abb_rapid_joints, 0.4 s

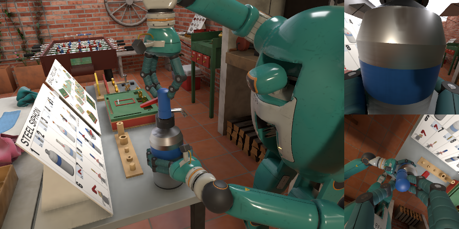R joints 123 30 -86 73 116 -90 118, 470 39 309, 1 -1 -100, 63 -77 1, 20, tips 0 -19 145, 12 19 146, -12 18 146. L joints 24 20 -22 93 -74 44 -168, 466 -28 96, 30 -95 0, -95 -30 1, 73, tips 0 45 145, 12 -45 146, -12 -45 146. Torso joints 477. Base. Camera 592 561 501, -23 -87 -43, -96 28 -4
T_ROB_R: MoveAbsJ [122.8,30.1,-86.1,73.0,115.9,-89.7,117.9], vmax, fine, tool0;
T_ROB_R: g_MoveTo 19.9;
T_ROB_R: Set_thumb [0.0,-18.7,144.5];
T_ROB_R: Set_index [11.5,18.7,146.1];
T_ROB_R: Set_middle [-11.5,18.1,146.3];
T_ROB_L: MoveAbsJ [24.1,19.7,-21.8,92.9,-74.5,44.4,-168.5], vmax, fine, tool0;
T_ROB_L: g_MoveTo 72.9;
T_ROB_L: Set_thumb [0.0,45.1,144.8];
T_ROB_L: Set_index [11.5,-44.9,146.1];
T_ROB_L: Set_middle [-11.5,-44.9,146.0];
Set_torso [477.3];
Set_base [0.0,0.0,0.0];

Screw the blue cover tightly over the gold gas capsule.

T_ROB_R: MoveAbsJ [125.9,30.0,-91.9,72.9,120.3,-86.1,164.7], vmax, fine, tool0;
T_ROB_R: g_MoveTo 5.5;
T_ROB_R: Set_thumb [0.0,4.4,134.5];
T_ROB_R: Set_index [11.5,0.7,139.1];
T_ROB_R: Set_middle [-11.5,-1.1,139.0];
T_ROB_L: MoveAbsJ [23.9,19.7,-21.9,92.9,-74.6,44.3,-168.5], vmax, fine, tool0;
T_ROB_L: g_MoveTo 57.9;
T_ROB_L: Set_thumb [0.0,19.0,141.3];
T_ROB_L: Set_index [11.5,-20.1,142.4];
T_ROB_L: Set_middle [-11.5,-20.1,142.4];
Set_torso [478.3];
